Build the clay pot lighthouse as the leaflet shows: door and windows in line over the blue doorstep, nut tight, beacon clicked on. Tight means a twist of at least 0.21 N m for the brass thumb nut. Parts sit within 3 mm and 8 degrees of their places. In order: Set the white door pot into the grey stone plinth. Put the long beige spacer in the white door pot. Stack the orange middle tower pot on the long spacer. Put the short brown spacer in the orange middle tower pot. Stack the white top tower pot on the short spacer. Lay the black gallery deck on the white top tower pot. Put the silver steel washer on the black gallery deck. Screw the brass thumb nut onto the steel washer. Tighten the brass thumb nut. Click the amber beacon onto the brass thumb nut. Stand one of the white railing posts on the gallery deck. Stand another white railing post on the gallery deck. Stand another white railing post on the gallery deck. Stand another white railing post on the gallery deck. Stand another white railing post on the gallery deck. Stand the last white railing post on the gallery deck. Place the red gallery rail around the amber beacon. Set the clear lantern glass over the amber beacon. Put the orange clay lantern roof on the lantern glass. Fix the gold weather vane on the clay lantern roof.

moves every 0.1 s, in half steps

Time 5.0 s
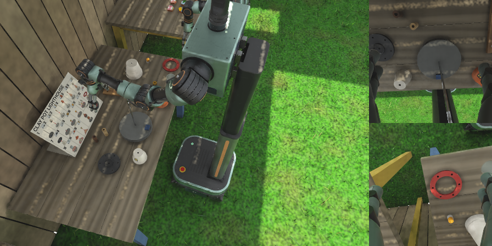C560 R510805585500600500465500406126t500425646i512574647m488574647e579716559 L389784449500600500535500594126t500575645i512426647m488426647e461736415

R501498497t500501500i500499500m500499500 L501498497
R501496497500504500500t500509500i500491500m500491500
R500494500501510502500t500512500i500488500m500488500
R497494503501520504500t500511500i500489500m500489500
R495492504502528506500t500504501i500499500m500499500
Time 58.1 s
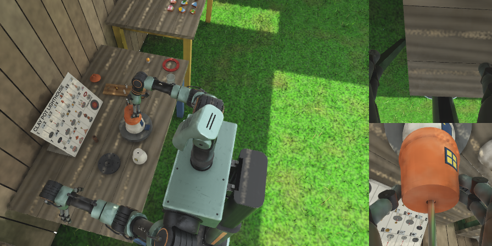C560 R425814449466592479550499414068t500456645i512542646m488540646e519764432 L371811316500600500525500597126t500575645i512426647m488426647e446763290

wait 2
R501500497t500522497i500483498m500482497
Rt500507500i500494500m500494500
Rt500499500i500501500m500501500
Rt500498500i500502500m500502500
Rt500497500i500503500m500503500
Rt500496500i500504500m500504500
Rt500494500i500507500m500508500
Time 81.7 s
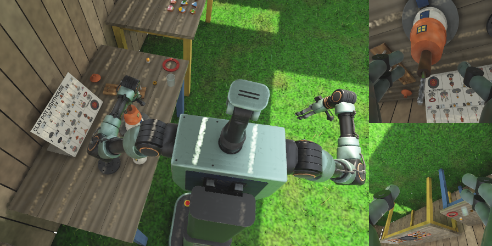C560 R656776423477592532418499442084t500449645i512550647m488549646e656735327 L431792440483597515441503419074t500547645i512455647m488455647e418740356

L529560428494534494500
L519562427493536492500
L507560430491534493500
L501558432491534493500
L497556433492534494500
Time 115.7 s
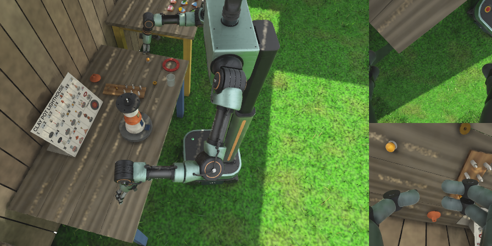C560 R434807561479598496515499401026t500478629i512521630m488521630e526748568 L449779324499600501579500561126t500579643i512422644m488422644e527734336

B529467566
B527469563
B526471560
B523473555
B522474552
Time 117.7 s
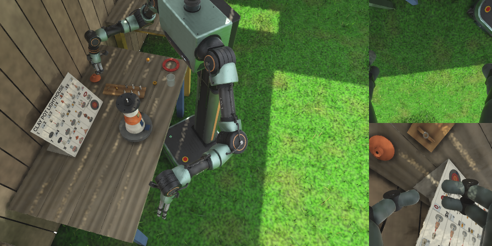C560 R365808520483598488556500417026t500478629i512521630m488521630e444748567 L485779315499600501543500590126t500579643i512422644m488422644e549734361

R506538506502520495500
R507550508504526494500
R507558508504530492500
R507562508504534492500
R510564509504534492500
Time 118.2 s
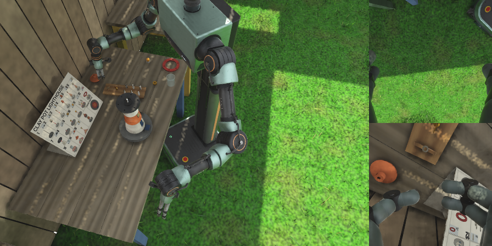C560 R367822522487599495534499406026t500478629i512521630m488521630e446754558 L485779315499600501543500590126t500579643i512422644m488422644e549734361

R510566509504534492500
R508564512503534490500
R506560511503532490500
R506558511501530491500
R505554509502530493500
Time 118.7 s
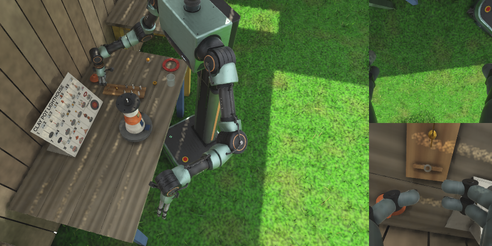C560 R369840524496600499504500400026t500478629i512521630m488521630e444757548 L485779315499600501543500590126t500579643i512422644m488422644e549734361

R505546507502524493500
R506538504501520496500
R503526503499514498500
R501516504499508498500
R501508502
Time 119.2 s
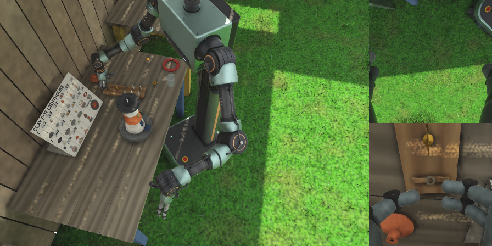C560 R370850525500600500487500401026t500478629i512521630m488521630e440756542 L485779315499600501543500590126t500579643i512422644m488422644e549734361

hold
R503498501
hold
hold
R501504502
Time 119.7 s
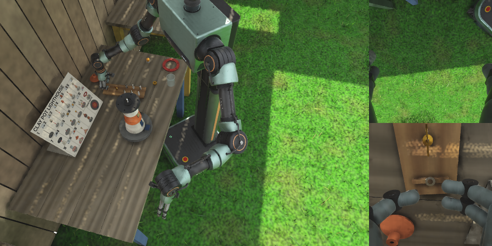C560 R370850525500600500487500401026t500478629i512521630m488521630e440756542 L485779315499600501543500590126t500579643i512422644m488422644e550734361

R501508502
R502510499
R502510499
R501510502
R501508502
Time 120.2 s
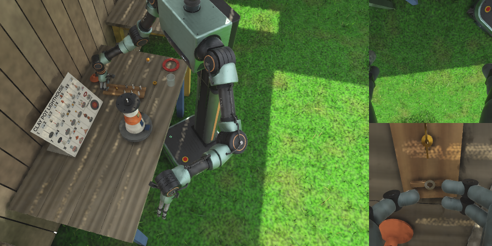C560 R370853525500600500487500401026t500478629i512521630m488521630e438756540 L485779315499600501543500590126t500579643i512422644m488422644e549734361

R501508502
R501510502
R501510502
R501510502
R502510499
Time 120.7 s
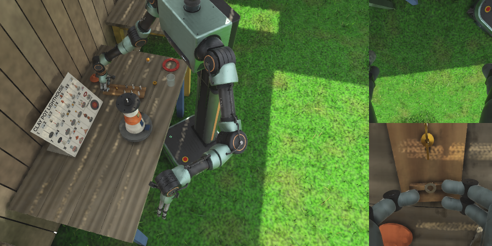C560 R370856525500600500487500401026t500478629i512521630m488521630e436756538 L485779315499600501543500590126t500579643i512422644m488422644e549734361

R503510501
R503510501
R501510502
R500510500
R503508501
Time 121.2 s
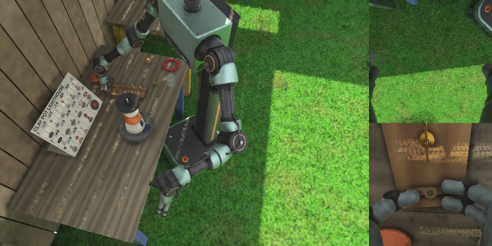C560 R370859525500600500487500401026t500478628i512521630m488521630e434754535 L485779315499600501543500590126t500579643i512422644m488422644e550734361

R503498501
R502496499t500500502
hold
hold
hold
hold
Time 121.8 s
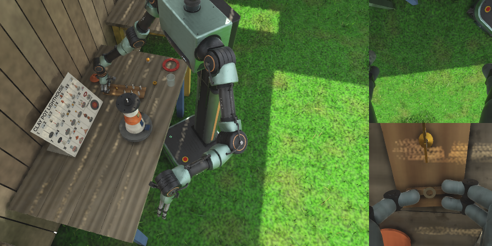C560 R370859525500600500487500401026t500478630i512521630m488521630e434755535 L485779315499600501543500590126t500579643i512422644m488422644e549734361

Rt500505500i500495500m500495500
hold
hold
Rt500503500i500495500m500495500
Ri500495500m500495500
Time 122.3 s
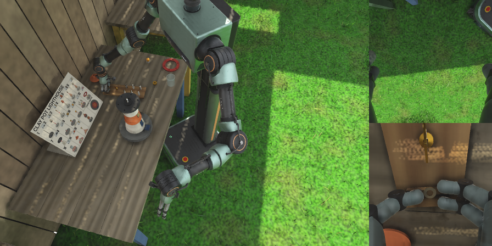C560 R370859525500600500487500401014t500483629i512515630m488515630e434755535 L485779315499600501543500590126t500579643i512422644m488422644e549734361

Rt500502500i500495500
Rt500503500i500495500m500495500
Rt500504500i500495500m500495500
Rt500504500i500495500
Rt500504500i500495500m500495500
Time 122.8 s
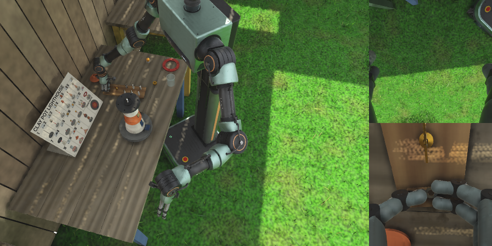C560 R370859525500600500487500401005t500487630i512509631m488509631e434755535 L485779315499600501543500590126t500579643i512422644m488422644e549734361

Rt500499500i500495500m500495500
Rt500501499i500499499m500499499
Rt500503498i500498498m500498498
Ri500498498
Rt500505498i500497498m500497498
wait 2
R501496502
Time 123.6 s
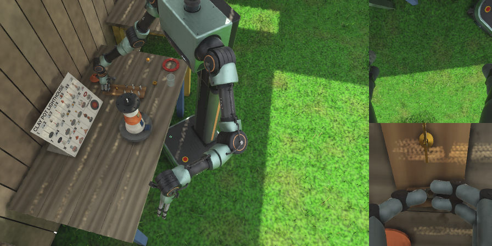C560 R370859525500600500487500401005t500487629i512508631m488509631e434755535 L485779315499600501543500590126t500579643i512422644m488422644e549734361

R501492502
R501486502
R503480501
R503472501
R503468501
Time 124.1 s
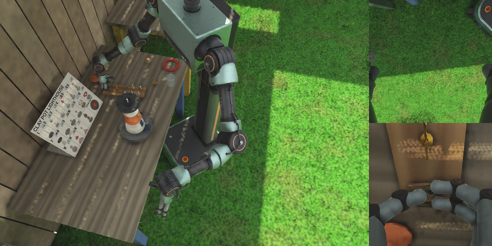C560 R370855525500600500487500401005t500487630i512508631m488508631e437756539 L485779315499600501543500590126t500579643i512422644m488422644e550734361

R501476502
hold
hold
hold
hold
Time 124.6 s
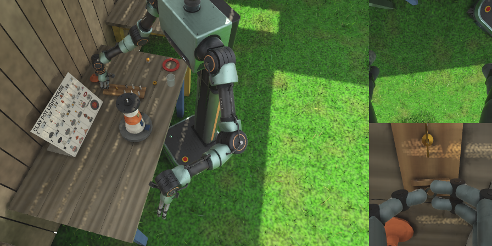C560 R370852525500600500487500401005t500487630i512508631m488508631e439756540 L485779315499600501543500590126t500579643i512422644m488422644e549734361

R504482492500504500500
R504462482500508500500
R504442471501514502500
R503424461499520503500
R502414453498526501500
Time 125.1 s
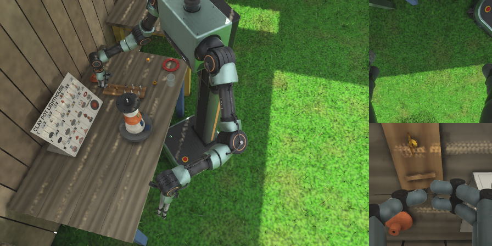C560 R370842520499600500479500402004t500487630i512508631m488508631e443758543 L485779315499600501543500590126t500579643i512422644m488422644e549734361

R499410449500528500500
R494412443500528500500
R487414439500528500500
R478418433500528500500
R471424430499526498500
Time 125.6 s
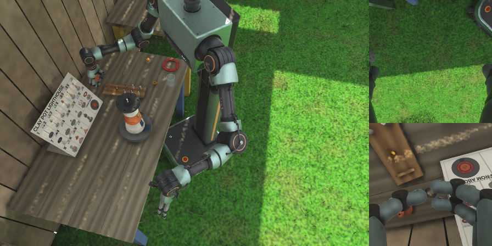C560 R367817503498600501452500412004t500487630i512508631m488508631e440758537 L485779315499600501543500590126t500579643i512422644m488422644e549734361

R464428428499526498500
R459434428499524498500
R459438428499524498500
R459440428500524500500
R459436428500526500500
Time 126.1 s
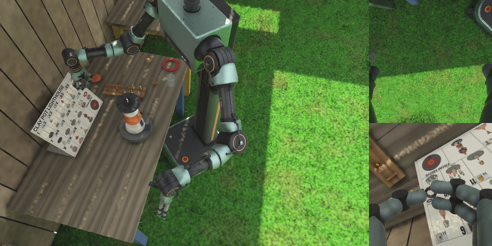C560 R355800483500600501433500426004t500487630i512508631m488508631e427750517 L485779314499600501543500590126t500579643i512422644m488422644e550734361

R460432429498526501500
R466434434498524501500
R468434435498524501500
R475444447500520500500
R481452458500516500500
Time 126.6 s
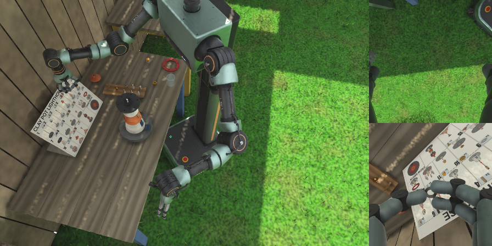C560 R345783464500600500418500443004t500487630i512508631m488508631e416734500 L485779314499600501543500590126t500579643i512422644m488422644e550734361

R487468475501510502500
R493480486499506503500
R499490496
R501496502
hold
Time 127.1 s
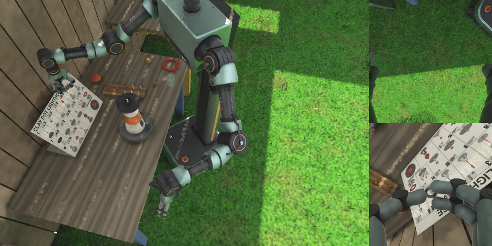C560 R343778460499600500415499447004t500487630i512508631m488508631e414729497 L485779315499600501543500590126t500579643i512422644m488422644e550734361

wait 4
R502498506
hold
hold
hold
B498500502
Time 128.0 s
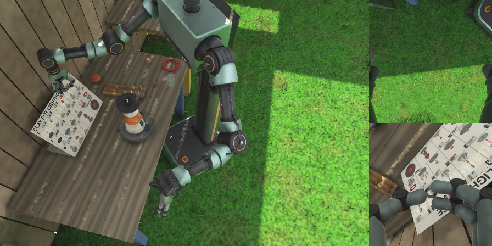C560 R343778460499600500415499447004t500487630i512508631m488508631e414729497 L485779314499600501543500590126t500579643i512422644m488422644e550734361

B490498508
B479496516
R509494507 B468494525
B459493533
B450491540
